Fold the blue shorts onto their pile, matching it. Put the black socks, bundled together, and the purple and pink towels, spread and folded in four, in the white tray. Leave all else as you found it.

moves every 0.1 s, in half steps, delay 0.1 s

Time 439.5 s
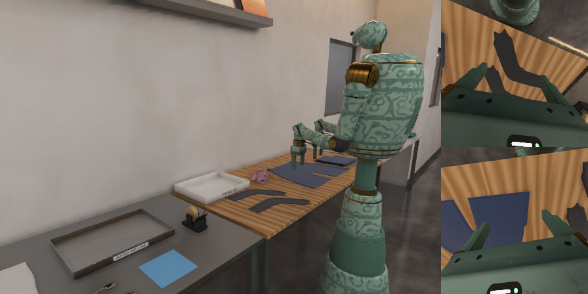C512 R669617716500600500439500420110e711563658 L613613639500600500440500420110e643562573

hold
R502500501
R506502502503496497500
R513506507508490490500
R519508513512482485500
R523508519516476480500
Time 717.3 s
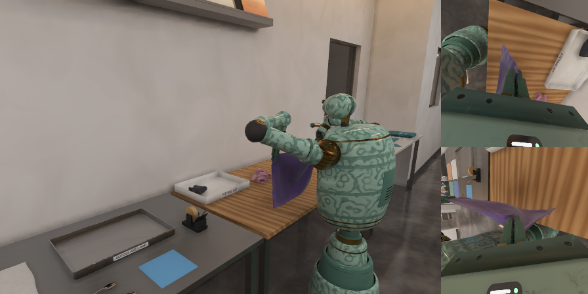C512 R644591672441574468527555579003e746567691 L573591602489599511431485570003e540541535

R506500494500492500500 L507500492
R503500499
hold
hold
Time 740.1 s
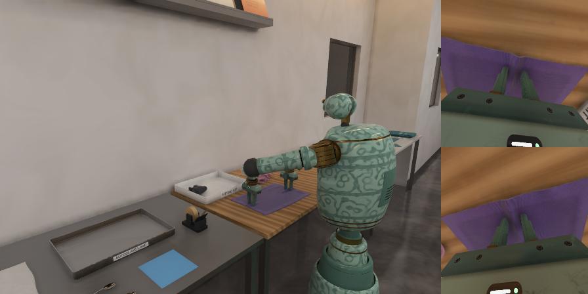C512 R616670696499600500565500424028e688614695 L547669637500600500435500576028e541591569

hold
R501506498500500500496 L500506500500500500496
hold
R502506501501500498497 L501506498500500500497
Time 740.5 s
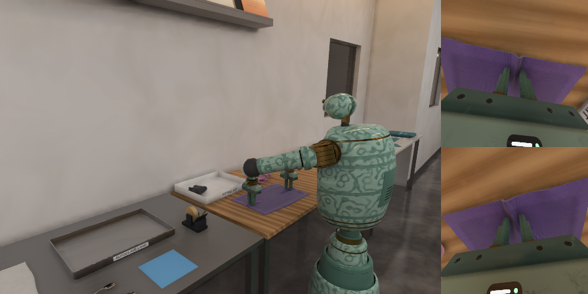C512 R616670696499600500565501424021e688614695 L547669637500600501435499576021e540591569

hold
R500504500498500499497 L499504497498500499497
hold
R500506500500500500492 L498506499500500500492
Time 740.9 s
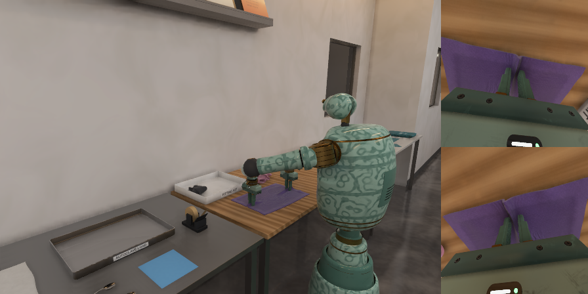C512 R616670696499600499565500424016e688614695 L547669637500600500435500576015e540591569

R503506499500500500492 L498506499500500500492
R503504499
hold
R500506500
hold
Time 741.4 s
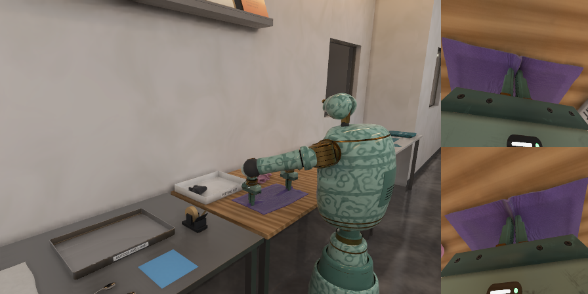C512 R616670696499600499565500424006e688614695 L547669637500600500435500576006e540591569

L500504500
hold
L500506500
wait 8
L498504499
R501504498
hold
hold
R500506500 L500506500
hold
hold
hold
hold
hold
hold
R501504498
L498504499
R500506500
